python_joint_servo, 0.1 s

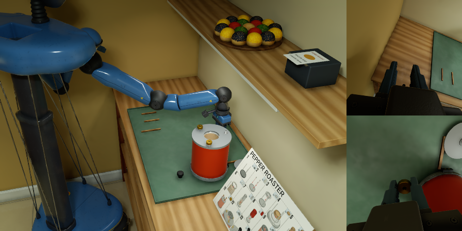R joints 70 55 52 0 -107 -33, 300 -811 117, 0 -1 -100, -60 -80 1, 26. L joints -7 22 143 32 -111 0, 502 53 314, 61 -58 -54, -62 -78 13, 28. Torso joints 656. Base. Camera -1067 -1267 1156, 74 39 -55, 47 -88 1
right.servo_j([1.216, 0.959, 0.914, -0.002, -1.860, -0.578])
right.gripper.move(0.026)
left.servo_j([-0.119, 0.388, 2.497, 0.566, -1.935, -0.004])
left.gripper.move(0.028)
torso.move(0.656)
base.move(0.000, 0.000, 0.000)

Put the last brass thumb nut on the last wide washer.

right.servo_j([1.245, 1.054, 0.873, -0.006, -1.906, -0.748])
right.gripper.move(0.014)
